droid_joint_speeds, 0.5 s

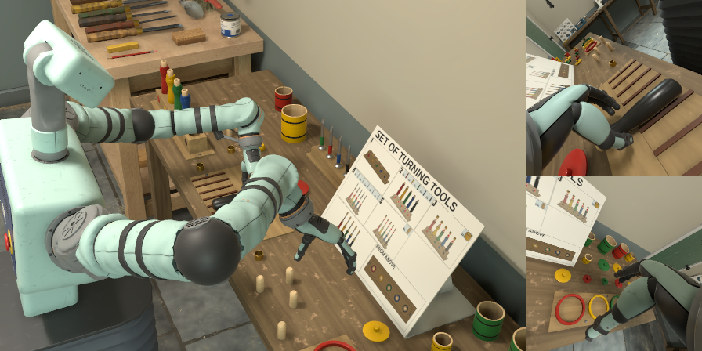R joints 133 89 -120 126 -134 92 -106, 463 -323 265, 0 0 -100, 78 -63 0, 81, tips 13 -10 103, 18 89 104, 3 90 105. L joints 53 40 -30 65 125 -108 -34, 535 216 41, -14 0 -99, 1 100 0, 42, tips 12 -12 104, 20 -67 106, 6 -66 105. Torso joints 235. Base. Camera -27 -1152 1146, 33 74 -58, 91 -41 0

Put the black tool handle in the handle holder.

[0.00, 0.00, 0.00, 0.00, 0.00, 0.00, 0.00, 0.00, 0.000, 0.000, 0.000, 0.000, 0.000, 0.000, 0.000, 0.000, 0.000, -0.04, -0.03, 0.00, -0.04, -0.06, 0.04, -0.08, 0.55, 0.000, -0.009, 0.000, 0.000, 0.008, 0.000, 0.000, 0.008, 0.000, 0.000, 0.000, 0.000, 0.000]
